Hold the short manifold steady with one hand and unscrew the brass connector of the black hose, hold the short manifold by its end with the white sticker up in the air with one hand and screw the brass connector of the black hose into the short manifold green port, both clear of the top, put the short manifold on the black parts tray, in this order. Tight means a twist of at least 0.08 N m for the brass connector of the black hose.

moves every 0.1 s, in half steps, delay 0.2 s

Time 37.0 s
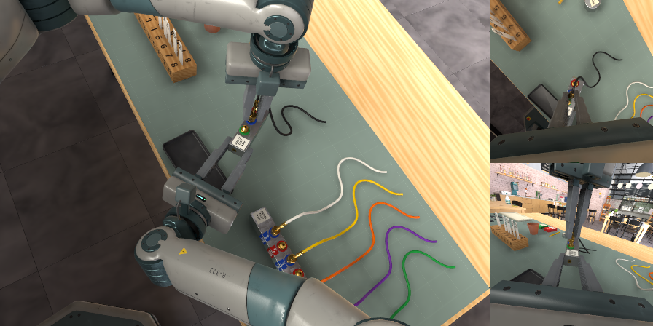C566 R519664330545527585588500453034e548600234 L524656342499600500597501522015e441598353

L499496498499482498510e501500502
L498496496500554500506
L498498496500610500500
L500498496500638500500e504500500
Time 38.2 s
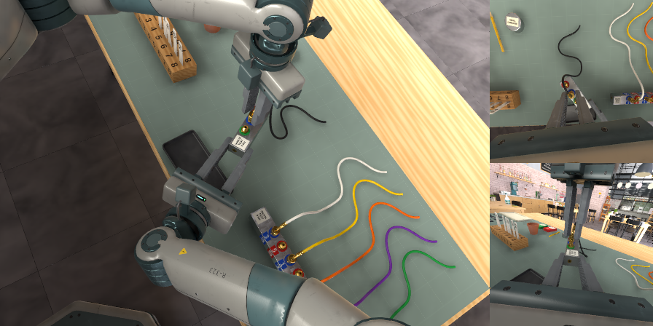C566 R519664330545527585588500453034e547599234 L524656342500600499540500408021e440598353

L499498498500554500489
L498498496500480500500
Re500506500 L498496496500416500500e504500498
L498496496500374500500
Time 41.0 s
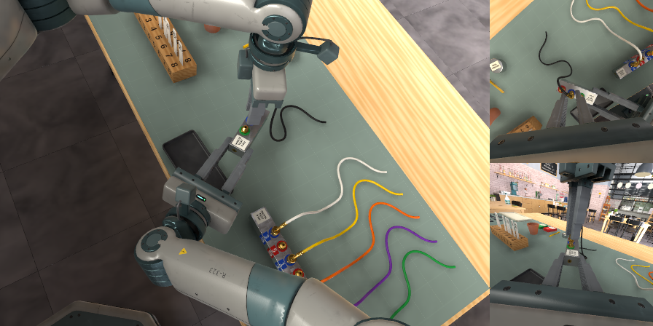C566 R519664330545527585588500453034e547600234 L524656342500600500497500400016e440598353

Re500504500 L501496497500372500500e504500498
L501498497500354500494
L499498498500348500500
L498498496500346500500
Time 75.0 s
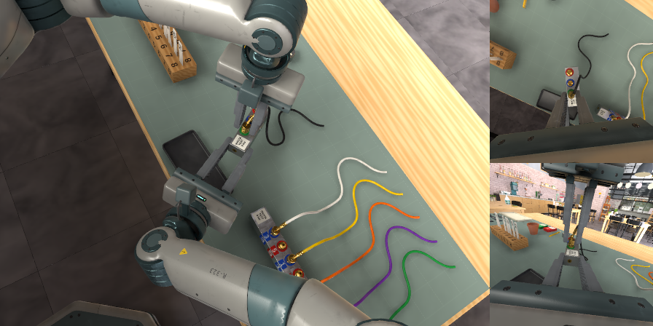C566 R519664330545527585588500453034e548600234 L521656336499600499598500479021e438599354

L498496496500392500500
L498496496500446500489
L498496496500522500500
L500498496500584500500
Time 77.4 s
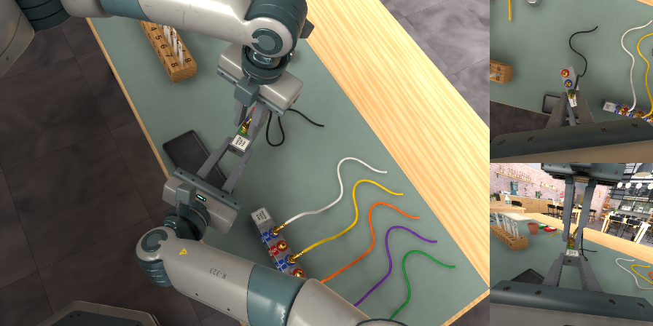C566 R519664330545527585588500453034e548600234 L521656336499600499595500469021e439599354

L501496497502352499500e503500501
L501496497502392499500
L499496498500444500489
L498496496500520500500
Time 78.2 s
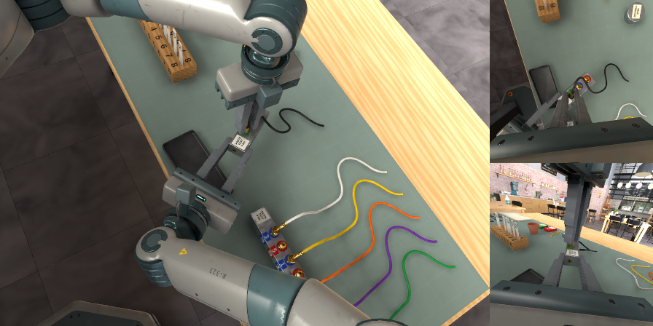C566 R519664330545527585588500453034e548600234 L521656336499600499595501530015e438599354

L498496496499654498500
L498496496500654500500e504500500
L499498498502654499500
L501498497502654499500
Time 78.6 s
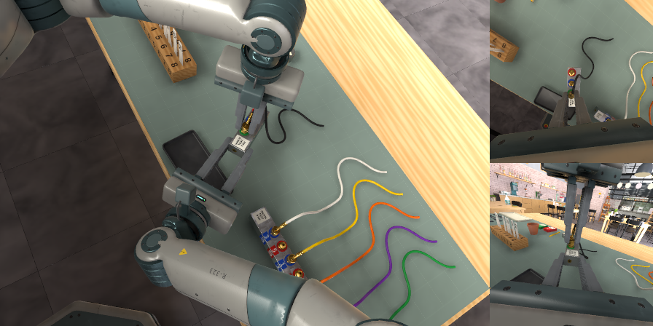C566 R519664330545527585588500453034e548600234 L521656336500600498586499450015e438599354

L501498497499654498500e506500499
L500496496500630500500
L498496496500584500500
L498496496502518499510
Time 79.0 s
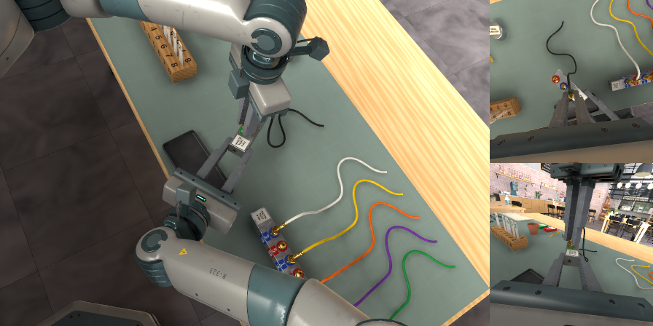C566 R519664330546527585588500453034e548600234 L521656336499600499520499402015e438599354

L498496496500446500506
L499498498501392502500
L499498498501362502500e504500500
L501498497501350502500
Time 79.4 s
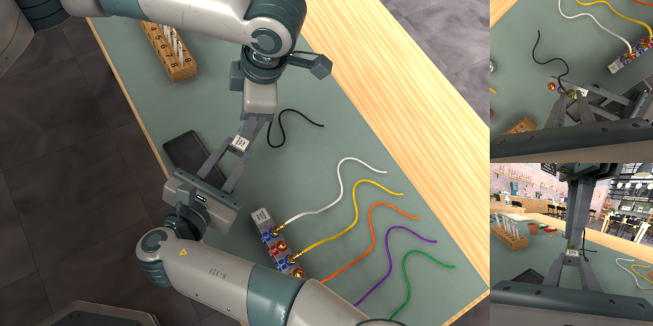C566 R519664330545527585588500453034e548600234 L521656336500600499522499402021e438599354

L500498496501348502500
L500496496501346502500e504500500
L498498496501346502500
L499498498501346502500
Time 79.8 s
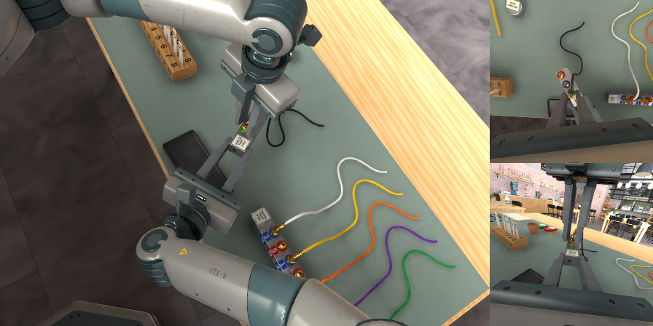C566 R519664330545527585588500453034e548600234 L521656336499600499587500450021e439599354

L499498498503346501500e503500501
L499496498503352501500
L498496496502392499500
L500496496500438500500
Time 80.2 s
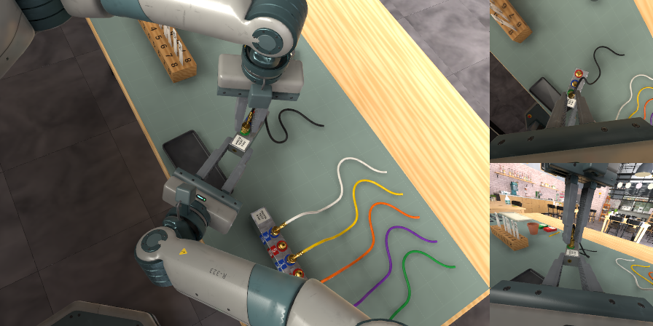C566 R519664330545527585588500453034e548600234 L521656336499600499598501522021e439598354

hold
hold
hold
hold
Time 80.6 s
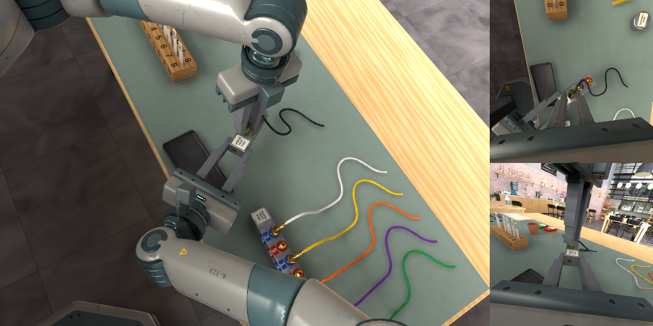C566 R519664330545527585588500453034e548600234 L521656336499600499583501556021e439599354

L498498496500548500489
L496498497499594498500e501500502
L496500497499632498500
L499498498499648498500
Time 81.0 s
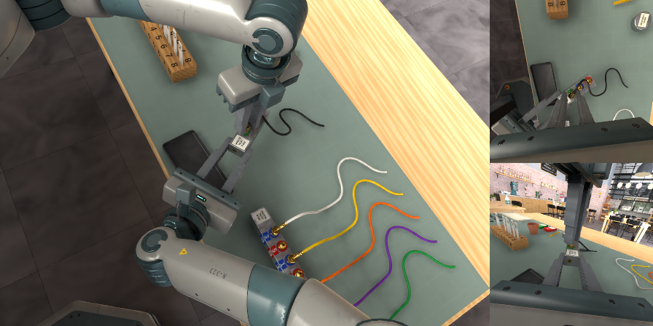C566 R519664330545527585588500453034e548600234 L521656336499600499592501538015e439599354

L499498498501652497493
L499498498501654497500e504500500
L498498496502654499500
L498498496500654500500
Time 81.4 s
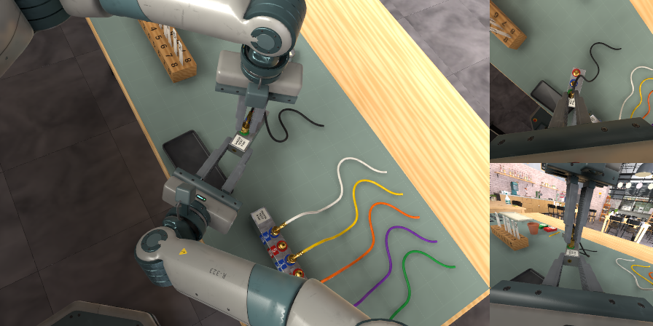C566 R519664330545527585588500453034e548600234 L521656336500600499591500459015e438599354

L498498496500654500500
L501498497500654500500e506500499
L499498498500630500500
L499498498500586500500
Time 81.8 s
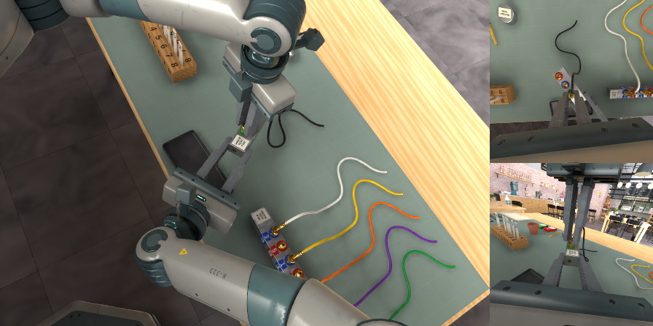C566 R519664330545527585588500453034e548600234 L521656336499600499529499404015e438599354

L498498496502518499510
L498498496502446499506
L500498496503392501500e500502500
L501496497501362502500
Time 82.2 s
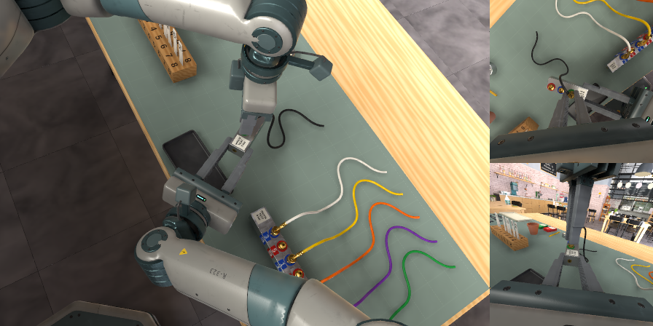C566 R519664330545527585588500453034e548600234 L520656336499600499499499400025e438599354

L501496497501350502500
L501496497501346502500e504500500
L498498496501346502500
L498498496501344502500
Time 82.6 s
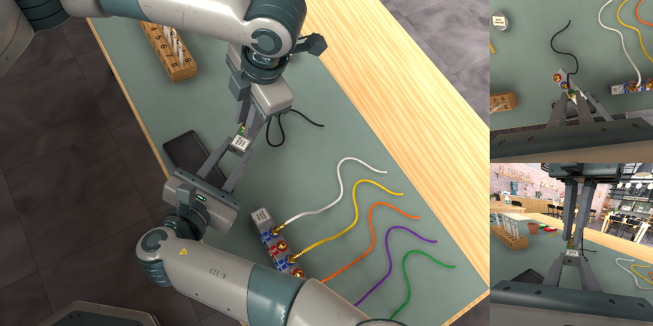C566 R519664330545527585588500453034e548600234 L521656336499600499566500425021e439599354

L498498496500344500500e503500501
L499498498500344500500
L499498498501354502500
L498496496501392502500
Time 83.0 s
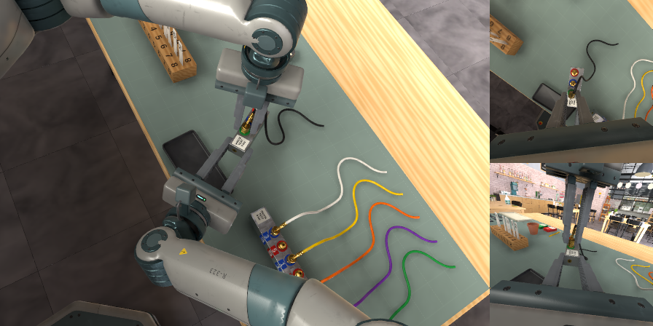C566 R519664330545527585588500453034e548600234 L521656336499600499599501512021e438599354

L500496496500446500489
L500496496502520499500
L498498496501584497500e503498501
L498498496499626498500
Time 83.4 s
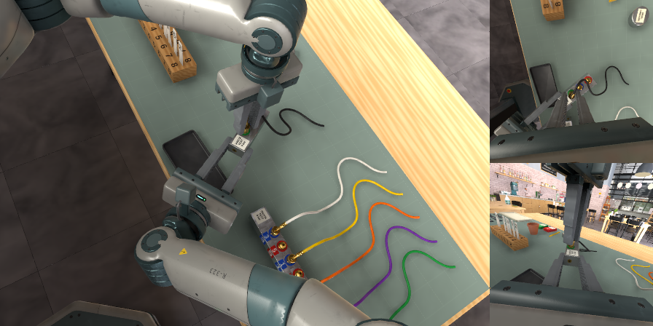C566 R519664330545527585588500453034e548600234 L521656336499600499587501550015e438599354

L498498496499646498493
L499498498500652500500
L499498498500654500500e506500499
L500498496500654500500
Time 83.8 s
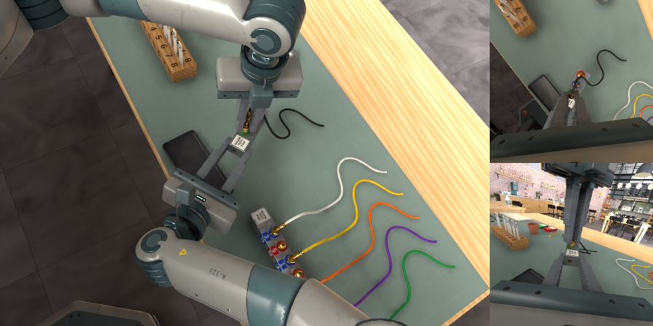C566 R519664330545527585588500453034e548600234 L521656336500600499598500479015e438599354

L498496496499654498500
L498496496499654498500
L498496496501654497500e504498500
L498498496502630499500
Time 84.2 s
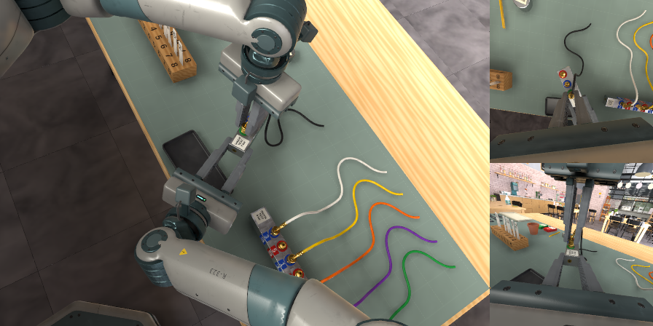C566 R519664330545527585588500453034e548600234 L521656336500600498549499413015e438599354

L498498496502586499500
L498498496500518500510
L499496498501446502506
L499496498501392502500
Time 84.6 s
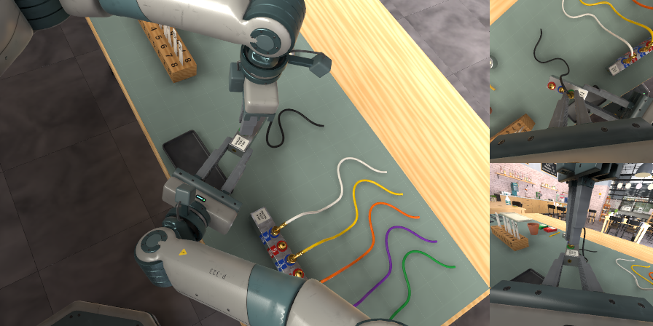C566 R519664330545526585588500453034e548600234 L521656336500600499497499400017e438599354

L501496497501362502500e506500499
L500498496501350502500
L500498496501346502500
L498498496501346502500e504500500
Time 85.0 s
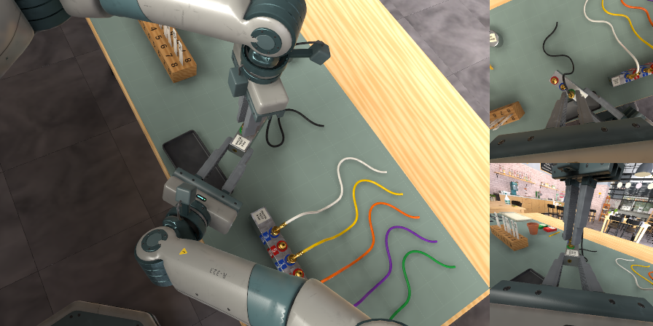C566 R519664330545527585588500453034e548600234 L521656336499600499558499419021e438599354

L499498498501346502500
L499498498501346502500
L499496498503346501500e503500501
L500496496503354501500
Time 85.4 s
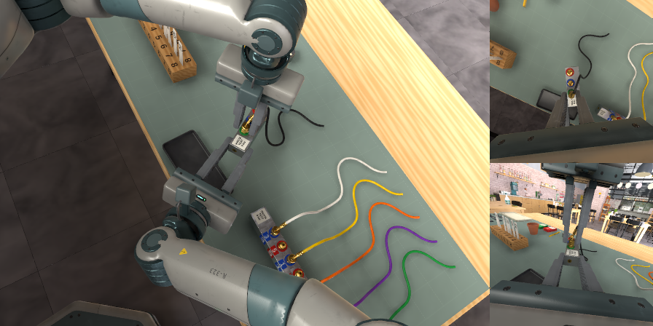C566 R519664330545527585588500453034e548600234 L521656336499600499600501490021e438599354

L500496496502392499500
L500496496500438500500
L499498498
hold
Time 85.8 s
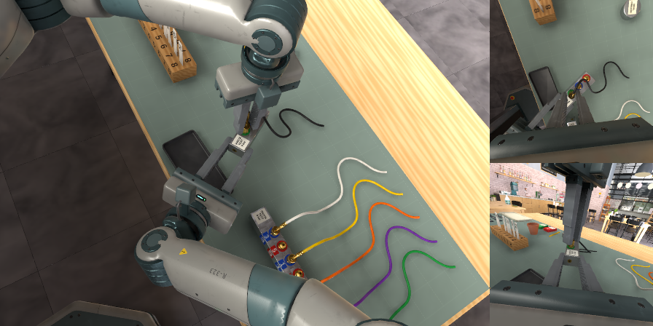C566 R519664330545527585588500453034e548600234 L521656336499600499585501553021e438599354

hold
hold
L500498496500546500479
L500498496499592498500e503500501
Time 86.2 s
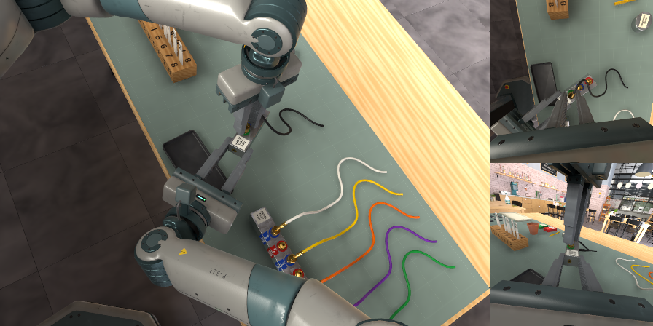C566 R519664330545527585588500453034e548600234 L521656336499600499583501556021e438599354

L500498496499630498500
L498498496499642498500
L498496496501628497500
L498496496500608500500e504500500
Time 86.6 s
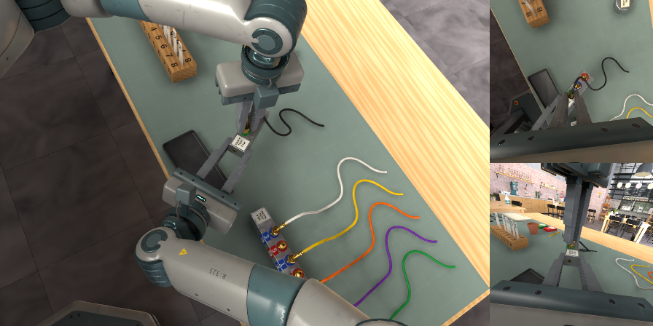C566 R519664330545527585588500453034e548600234 L521656336499600499599501511015e438599354

L498498496500580500500
L500498496500558500500
L500498496500540500500
L500498496500528500500
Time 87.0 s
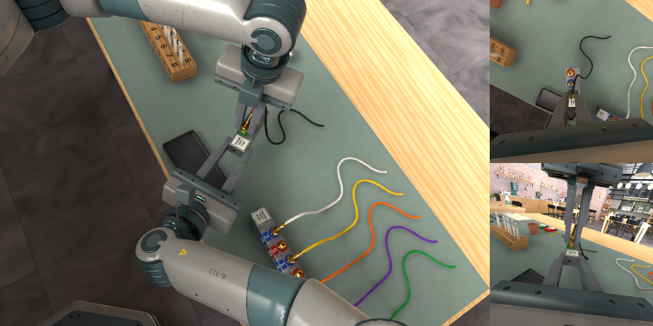C566 R519664330545527585588500453034e548600234 L521656336499600499589500455015e438599354

L498498496500518500500
hold
hold
hold
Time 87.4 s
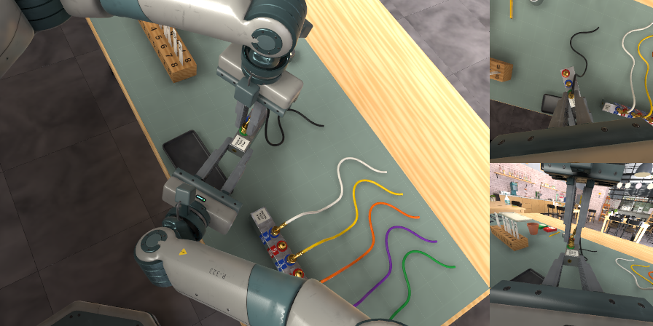C566 R519664330546527585588500453034e548600234 L521656336499600499581500442015e438599354

hold
L498496496500532500500
L498496496500562500500
L498498496500582500500e504498500
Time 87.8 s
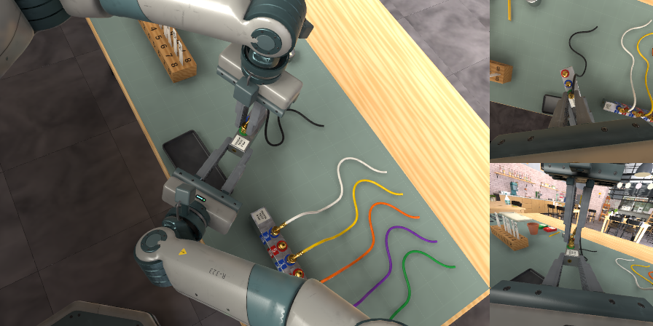C566 R519664330545527585588500453034e548600234 L521656336500600499579500439015e438599354

L498498496500582500500
L501498497502570499500
L501496497502554499500
L501496497502540499500
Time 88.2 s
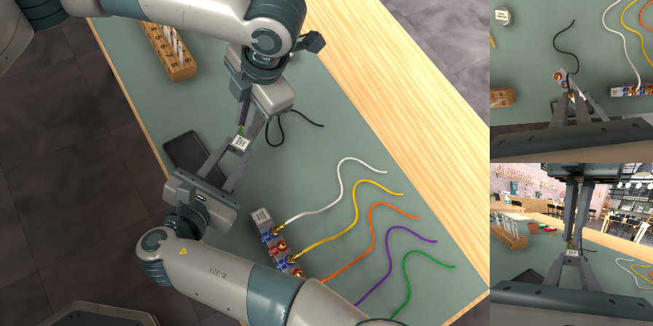C566 R519664330546527585588500452034e548600234 L521656336499600499543499410015e438599354

L499496498500528500500
L498498496500518500500
hold
hold
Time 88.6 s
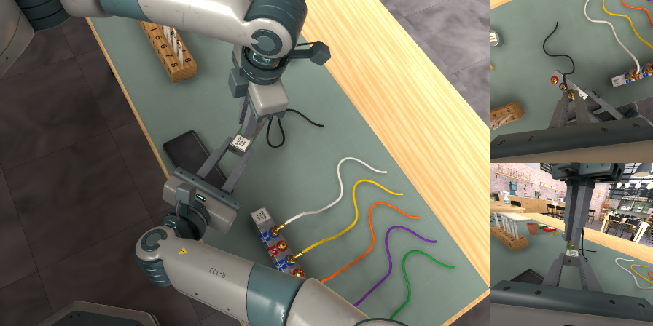C566 R519664330546527585588500452034e548600234 L521656336499600499528499404015e438599354

hold
hold
R499496498502498499520 L501496497
hold
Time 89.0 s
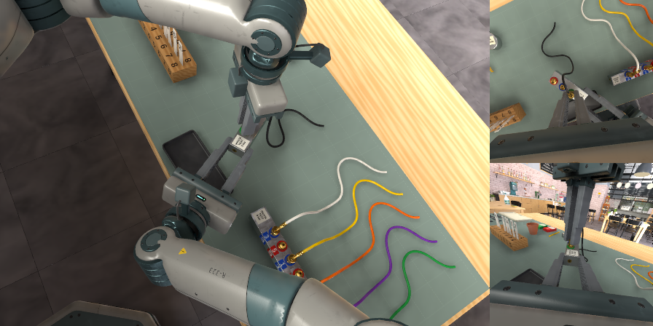C566 R519664330546527585588500452034e548600234 L520656336499600499528499404015e438599354

L501496497
hold
R497498495
R495496491
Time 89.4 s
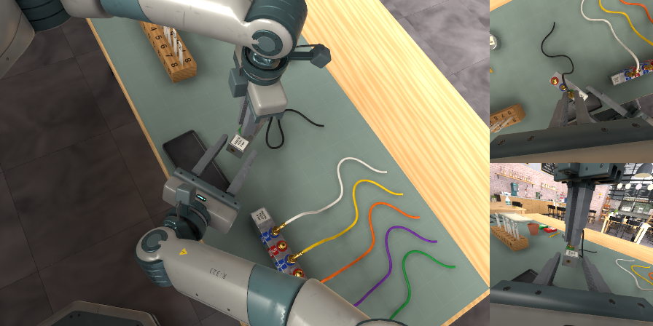C566 R519664330545526585588500453054e548600234 L521657336499600499527499404015e439599354

R488492479
R481486460
R472478436e506488494 L498494496
R467470411e510484490 L497496495500496500500e503500501
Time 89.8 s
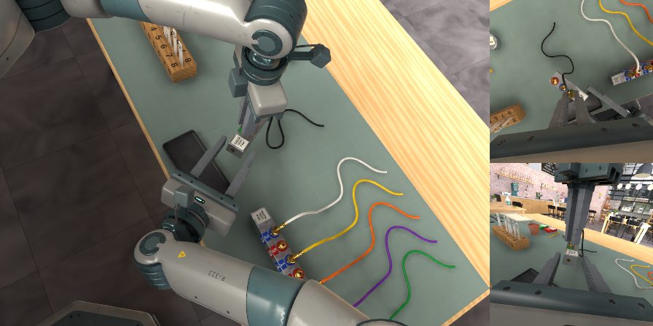C566 R517663328545526585588500453054e548600233 L521657336499600499527499404015e439599354

R474460389e521478480 L491498491502488499500e503500501
R488452374e530472468 L483502486502474499500e489506506
R505446367 L471504477502456499500e479508507
R517448372 L460510469502436499500e469510510
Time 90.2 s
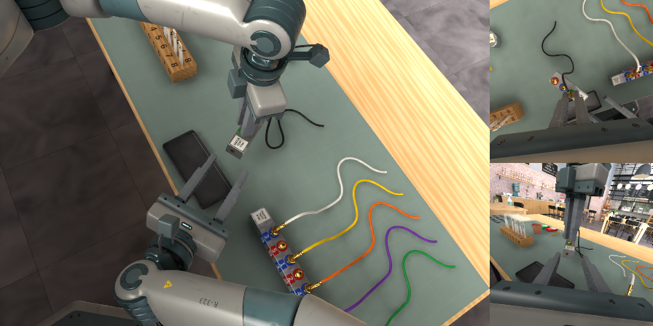C566 R513657310545526585589500454054e551596230 L519657335499600500535500406015e438599354

R522454390 L449514462502422499500e463512511
R518464417 L443516458500414500500e465512510
R513476445 L442516456500410500500e465512510
R506486469 L440516457500406500500
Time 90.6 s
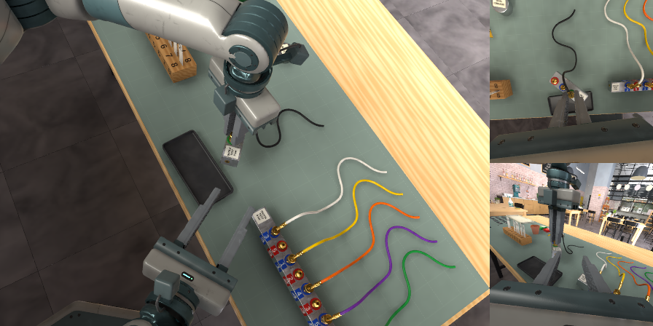C566 R516651294545526586589500454054e557591223 L513659330500600500566500425015e432600356

L443518458500410500500
L447522461500418500500
L457528467498432501500
L469536476498450501500
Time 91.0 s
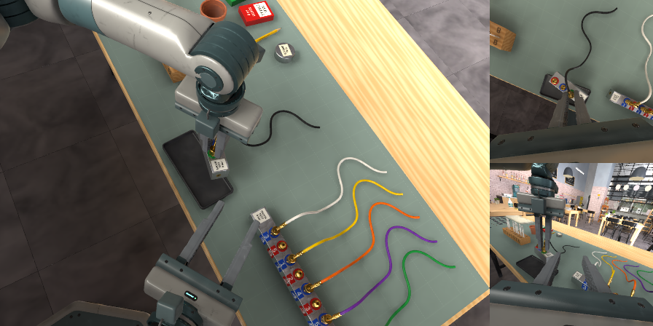C566 R517649291545526585588500453054e559590221 L503664323500600500595500470015e426602357

L480538484500468500500
L488538491
L494530494
L498520496
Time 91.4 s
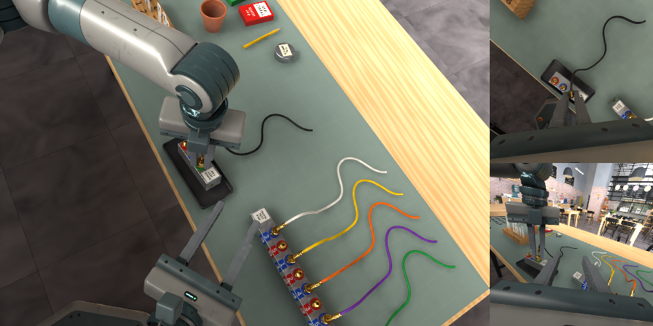C566 R517649291545526585588500453054e559590221 L500669321500600500599500487015e423606358

L499512498
hold
hold
hold
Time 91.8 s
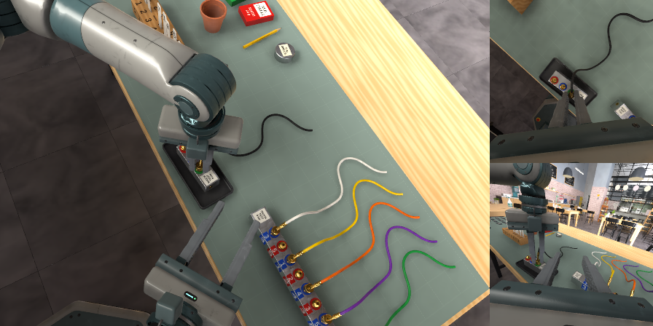C566 R517649291545526585588500453054e559590221 L499672321500600500599500488015e423608358

L499500498500500500517
hold
hold
hold
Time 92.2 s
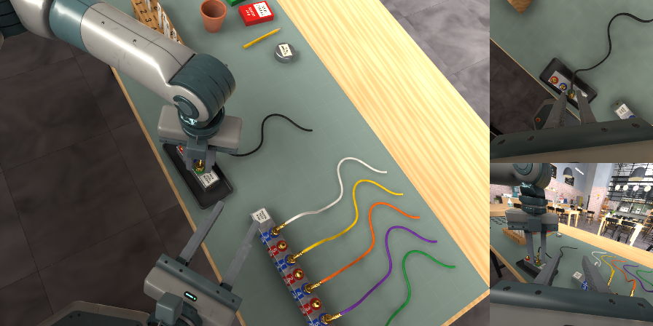C566 R517649291545526585588500453054e559590221 L499673321500600500599500488032e423608358

L500496496
L500494496
L501484497
L499470498
L496450497
L495430498
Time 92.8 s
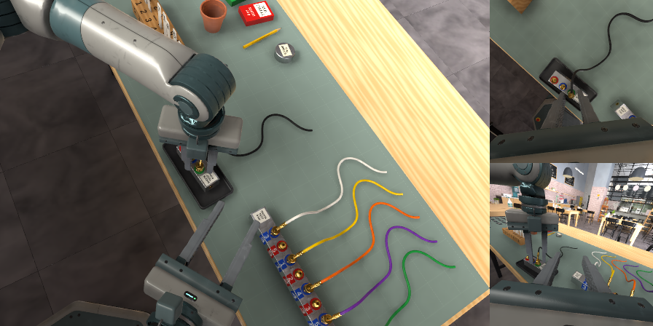C566 R517649291545526585588500453054e559590221 L499671321500600500599500488032e423607358

L481412499
L464400501
L446398505
L432402505
